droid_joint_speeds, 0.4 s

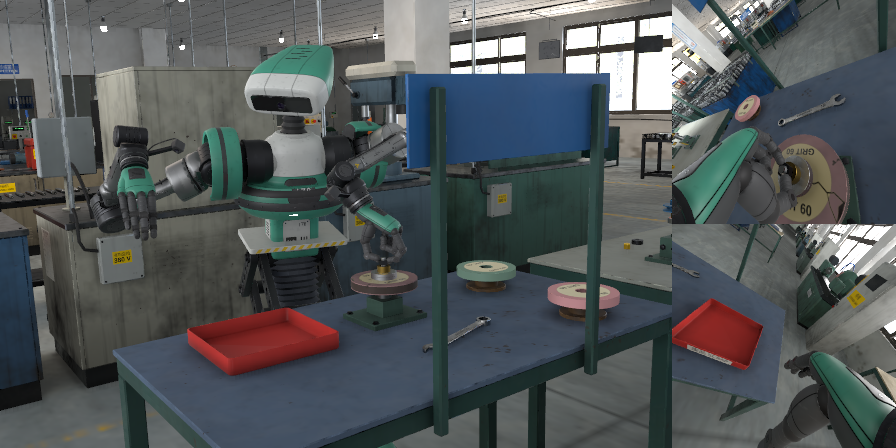R joints -20 61 61 130 77 -91 15, 373 -417 232, 0 1 -100, 100 1 0, 96, tips 15 -12 123, 21 106 124, 4 106 125, -13 107 122, -28 104 102. L joints 122 21 -117 106 78 -92 132, 496 78 125, 0 -1 -100, -64 -77 1, 6, tips 18 -32 106, 18 -62 108, 6 -45 63, -10 -42 56, -22 -42 50. Torso joints 222. Base. Camera 1863 -479 475, -94 31 -17, 32 95 -4

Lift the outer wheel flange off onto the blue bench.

[0.01, 0.00, 0.01, 0.00, 0.01, -0.01, 0.00, 0.00, 0.000, 0.000, 0.000, 0.000, 0.000, 0.000, 0.000, 0.000, 0.000, 0.000, 0.000, 0.000, 0.000, 0.000, 0.000, -0.25, -0.44, 0.09, -1.03, 0.94, -0.65, 1.33, 1.00, 0.000, 0.000, 0.000, 0.000, 0.000, 0.000, 0.000, 0.000, 0.000, 0.000, 0.000, 0.000, 0.000, 0.000, 0.000, -0.003, 0.000, 0.000, 0.000]
